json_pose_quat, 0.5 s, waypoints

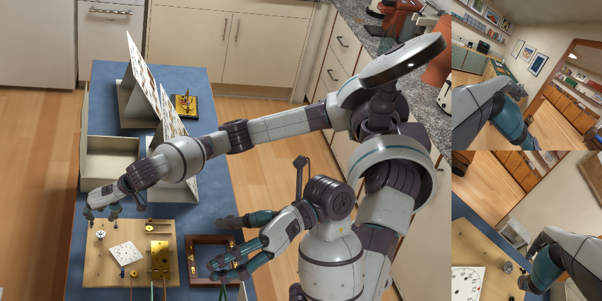R 835 88 98, 8 -25 -96, 98 21 2, 24, tips 21 26 153, 22 89 155, 9 54 93. L 469 635 610, 90 3 -44, -2 -99 -11, 119, tips 21 14 152, 30 -130 154, 6 -130 154. Base. Camera 519 1418 1396, -3 -81 -58, -99 -7 15
{"right": {"position": [0.835, 0.088, 0.098], "rotation": [0.112, 0.623, 0.771, -0.074], "gripper": 0.024, "thumb": [0.021, 0.026, 0.153], "index": [0.022, 0.089, 0.155], "middle": [0.009, 0.054, 0.093]}, "left": {"position": [0.469, 0.635, 0.610], "rotation": [0.043, -0.847, 0.038, -0.529], "gripper": 0.119, "thumb": [0.021, 0.014, 0.152], "index": [0.030, -0.130, 0.154], "middle": [0.006, -0.130, 0.154]}, "base": [0.000, 0.000, 0.000]}

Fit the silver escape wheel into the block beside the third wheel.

{"right": {"position": [0.834, 0.106, 0.055], "rotation": [0.112, 0.623, 0.770, -0.073], "thumb": [0.021, 0.027, 0.153], "middle": [0.008, 0.054, 0.093]}, "left": {"position": [0.470, 0.636, 0.609]}}
